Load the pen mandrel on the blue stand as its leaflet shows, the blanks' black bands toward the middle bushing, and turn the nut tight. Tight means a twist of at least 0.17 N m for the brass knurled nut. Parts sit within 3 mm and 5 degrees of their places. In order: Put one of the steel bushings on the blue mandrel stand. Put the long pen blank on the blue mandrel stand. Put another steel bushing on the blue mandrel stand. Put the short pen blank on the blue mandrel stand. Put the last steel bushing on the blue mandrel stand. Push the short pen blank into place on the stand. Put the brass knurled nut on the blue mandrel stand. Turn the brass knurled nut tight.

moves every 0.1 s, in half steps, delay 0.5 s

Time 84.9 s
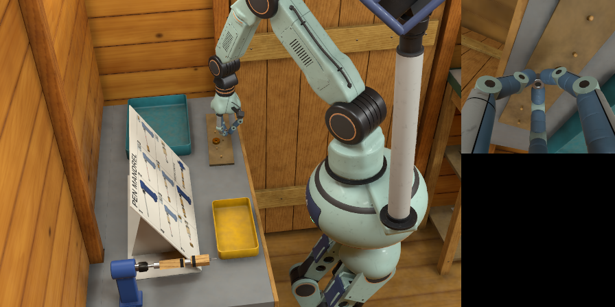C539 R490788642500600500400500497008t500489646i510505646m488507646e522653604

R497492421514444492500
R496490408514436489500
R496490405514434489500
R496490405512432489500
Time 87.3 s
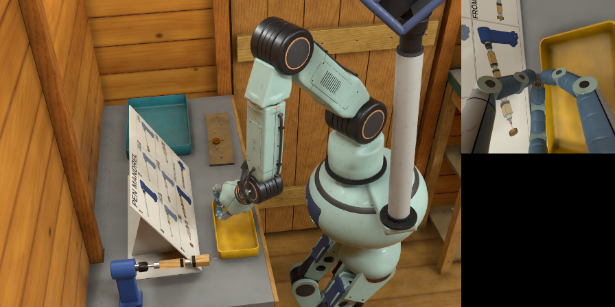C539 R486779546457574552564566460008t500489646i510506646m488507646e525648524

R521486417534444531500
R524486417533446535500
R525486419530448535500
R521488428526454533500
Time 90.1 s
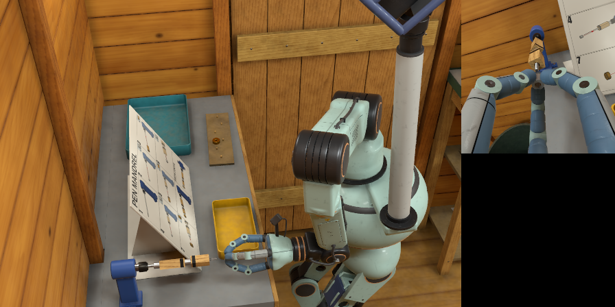C539 R494770490401501488493571570008t500489646i510506646m488507646e541685480

R489500500t499511494
R490500498t499511494
R490500498t499511494i486493492
R489500500t499511494
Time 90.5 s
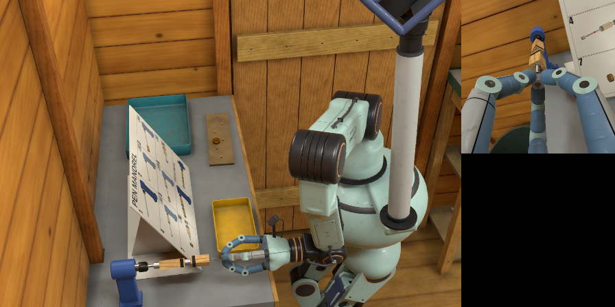C539 R491770489401500488492571570008t500489646i510506646m488507646e539685481

R487500498t499511494
R489500497t499511495
R490500498t499511495
R489500500t499511495
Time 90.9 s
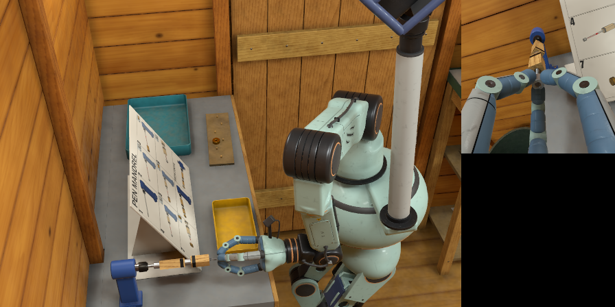C539 R489770489401500488492571570008t500489646i510506646m488507646e537685482

R489500500t499511494
R489500500t499511494
R490500498t499511494
R490500498t499511494
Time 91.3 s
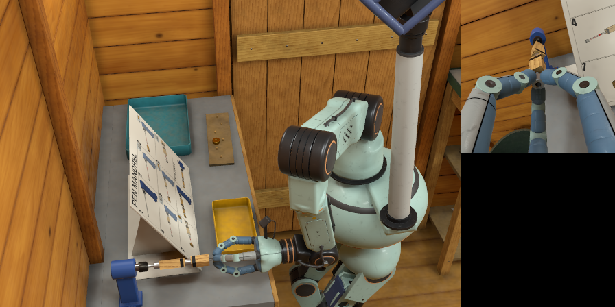C539 R486770489401500488492571570008t500489646i510506646m488507646e535685484

R487500498t499511494
R487500498t499511494
R489500500t499511495
R489500500t499511495i485494492
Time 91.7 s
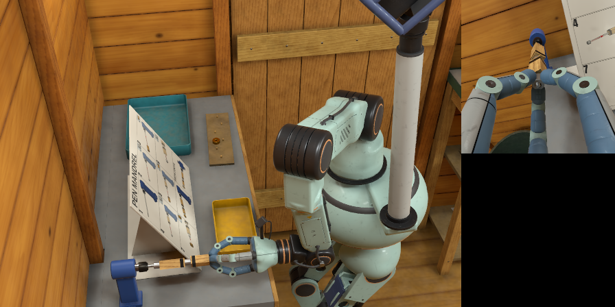C539 R484770488401500488492571570008t500489646i510506646m488507646e533685485

R487500498t499511495
R500500500t499511494
Rt499511494
Rt499511494
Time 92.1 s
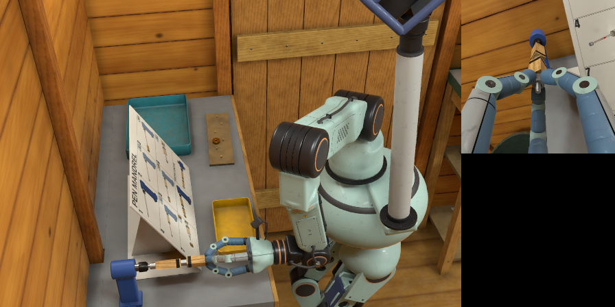C539 R481770488401500488492571570008t500489646i510506646m488507646e531684486

Rt499511494
Rt499511494
Rt499511494
Rt499510495i486494492m516491490
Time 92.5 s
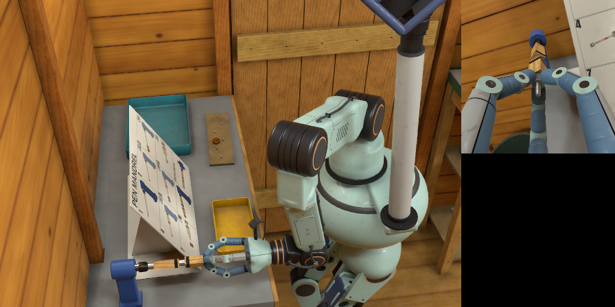C539 R481770488401500488492571570008t500489647i510506646m489507646e530684487

Rt499505498i494497497m507496496
Rt500499500i501500500m499500500
Rt500497500i502501500m498501500
Rt500496500i504502500m497502500
Rt500486500i512507500m489507500
Rt500486500i513508500m485509500
Ri510506500m485508500
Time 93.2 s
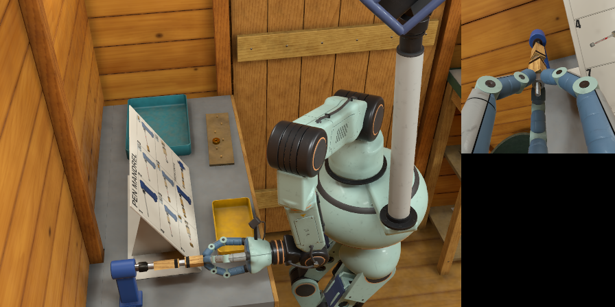C539 R481770488401500488492571570009t500488647i511506646m488507646e530684487

Rt500496500i504503500m495502501
Rm501499501
hold
R516500502
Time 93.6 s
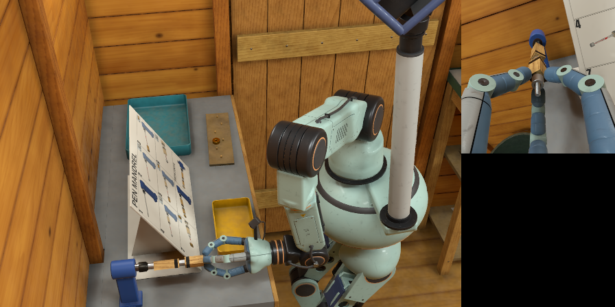C539 R481770488401500488492571570025t500479647i517510647m482511646e530684487

R537500504
R551500507
R552500514500504497500
R531500536500516489500
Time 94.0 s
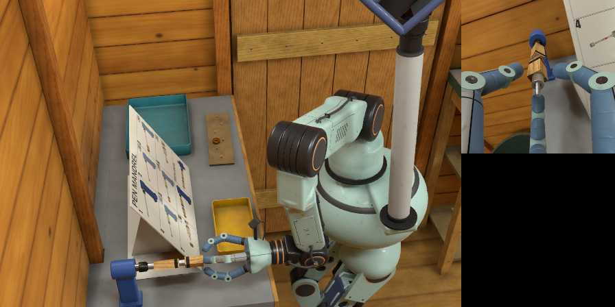C539 R481770488401500488492571570042t500472647i524514647m473515647e530684487

R504500562501530480500
R482502589497542473500
R468506609494552467500
R468510618491558464500
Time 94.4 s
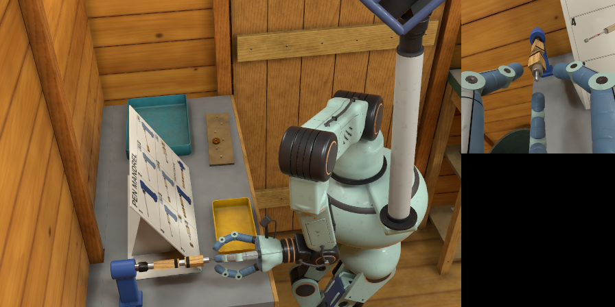C539 R489770489401500488492571570040t500472647i524514647m475514647e535685483

R469510619488560461500
R475510619484558463500
R478510622480558464500
R484510620476556465500
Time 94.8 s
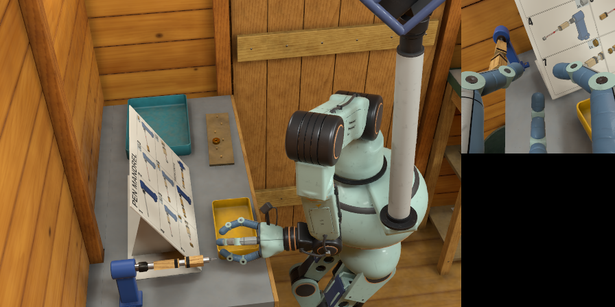C539 R489771505402516512520571567040t500472647i524514647m475514647e538677486

R486508617470554468500
R491506613468550472500
R494506610467548476500
R497506605467546479500
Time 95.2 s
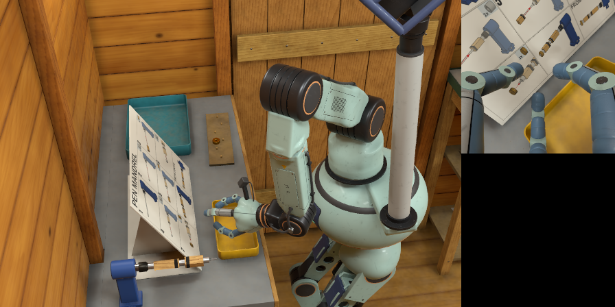C539 R483774533423543547563565543040t500472647i524514647m475514647e527661504

R497504602465544483500
R497506599465544489500
R498508600468544492500
R497512605469548496500
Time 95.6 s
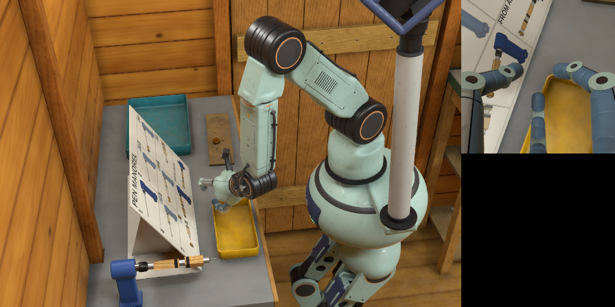C539 R481776558458569558585552500040t500472647i524514647m475514647e521649530

R495516609470550500500
R495520614473552503500
R495520617476554506500
R498520612479552506500
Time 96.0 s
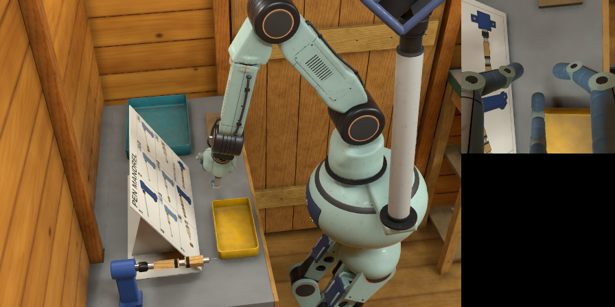C539 R482778581485587547583537459040t500472647i524514647m475514647e521642552

R498518609479550506500
R499518608477550508500
R501518603474548508500
R500516588477538508500
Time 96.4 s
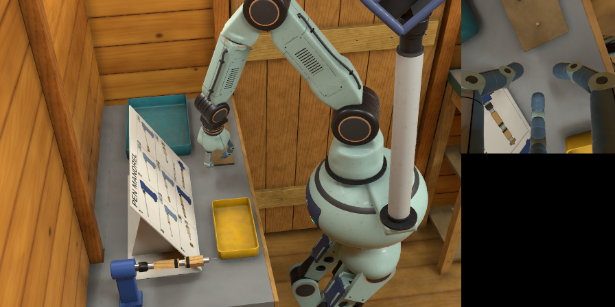C539 R481783605499595530560524424040t500472647i524514647m475514647e519644571

R499512564481526506500
R499506537490516504500
R500502514
hold
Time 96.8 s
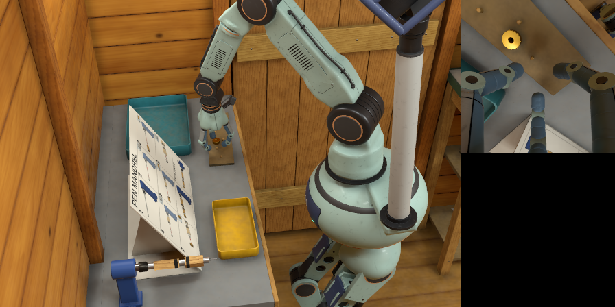C539 R481787628502599512525511404040t500472647i524514647m475514647e517650590

R501500499500500500500
R500500500
hold
R500504500
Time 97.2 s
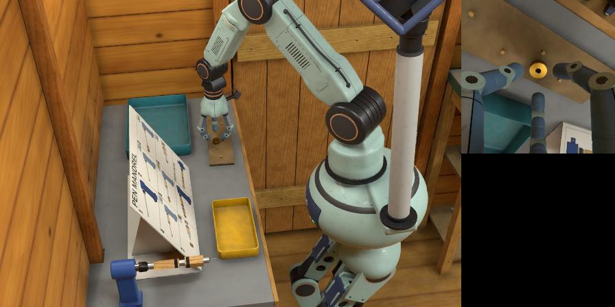C539 R481789640500600500508500400040t500472647i524514647m475514647e518656603

R501506499
R501508499
R500510500
R500510500
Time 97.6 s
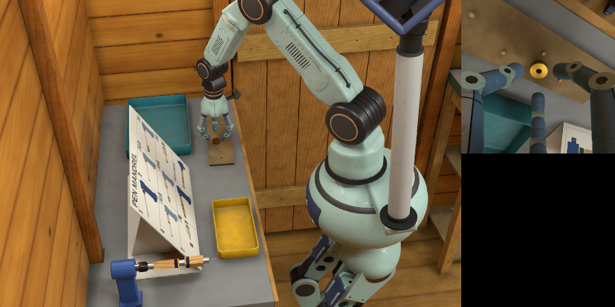C539 R481789640500600500507500400040t500472647i524514647m475514647e518656603

R500510500
R500510500
R500510500
R500510500
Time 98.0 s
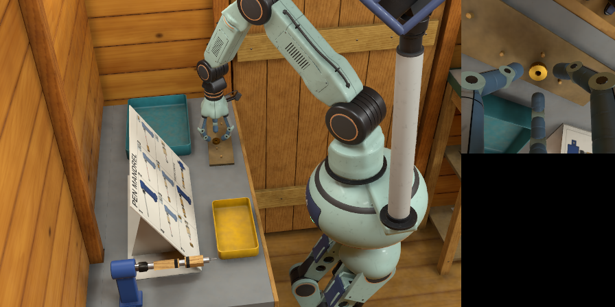C539 R481791640500600500507500400040t500472647i524514647m475514647e517657603

R500510500
R500508500
R500508500
R500506500
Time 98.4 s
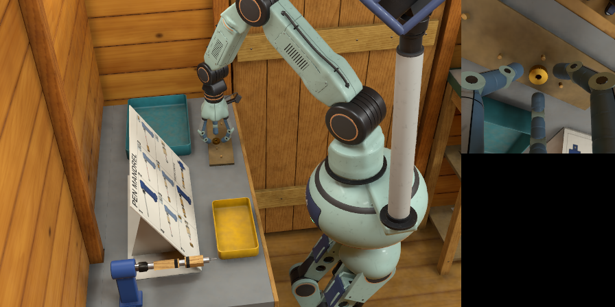C539 R481793640500600500507500400040t500472647i524514647m475514647e516658604

hold
R500500500
hold
hold
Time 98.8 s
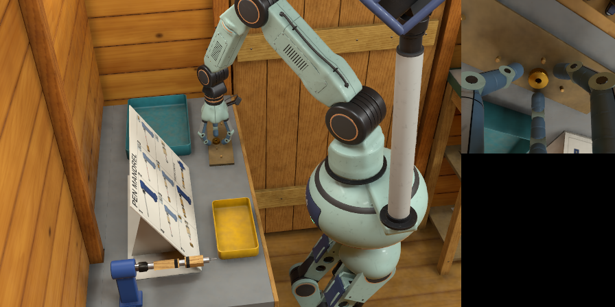C539 R481795640500600500507500400040t500472647i524514647m475514647e516660605

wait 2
Rm501500500
Rt500506500i496497500m505497500
hold
Rt500506500i496497500m505497500
Rt500506500i496497500m505497500
Rt500505500i496497500m505497500
Rt500506500i496498500m505497500
Rt500506500i495498500m505497500
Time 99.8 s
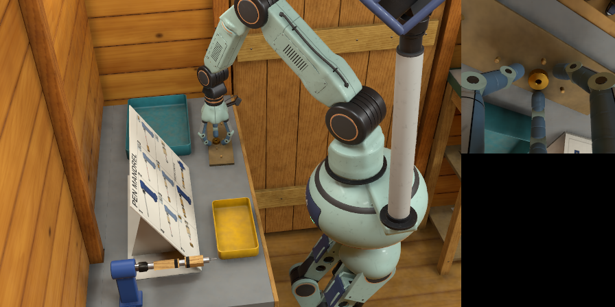C539 R481795640500600500507500400036t500475647i523513647m477513647e515660605

Rt500502499i498499499m502499499
Rt500505497i493496496m508495496
Rt500509495i488492493m513492493
R500498500t500511494i486491492m515491491
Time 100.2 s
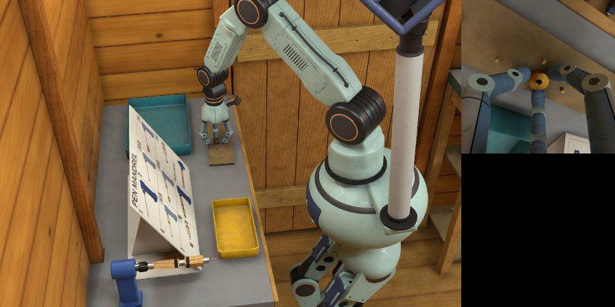C539 R481795640500600500507500400023t500481647i518510647m483510647e515660605

R500490500i487492493m514492492
R500478500
R500466500m513493493
R500462500
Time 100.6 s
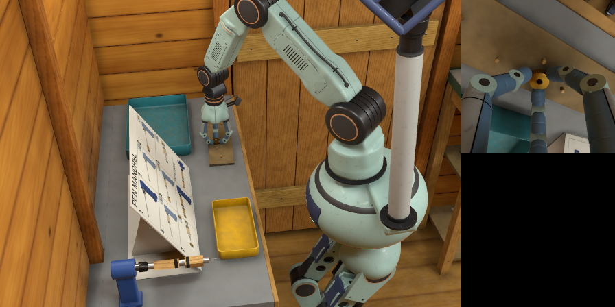C539 R481795640500600500507500400020t500483647i517510646m484509647e515660605

R500476500
hold
hold
R500500497500498500500
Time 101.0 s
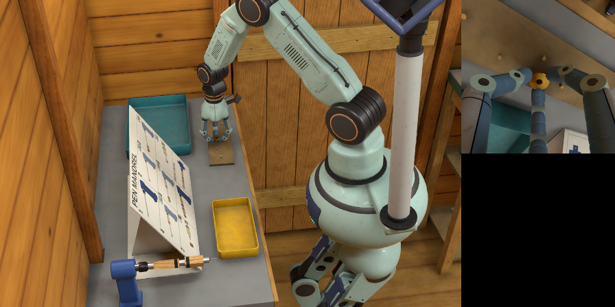C539 R481792640500600500508500400019t500483646i516509646m485509646e516659604

R501496480504490499500
R501494458511478495500
R502492426517462492500
R504488403520448492500
R505486391522438491500
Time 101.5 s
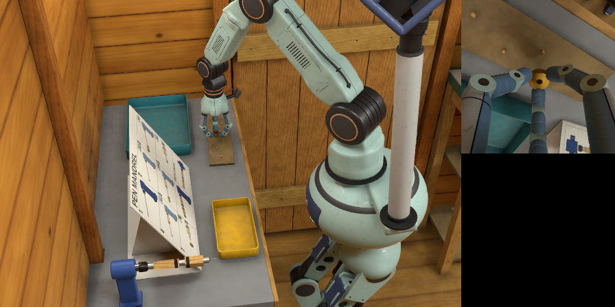C539 R481788640500600500507500400019t500483646i516509646m485509646e518655602

R504486387520434489500
R504486387517434489500
R505486386517434489500
R506488390519436491500
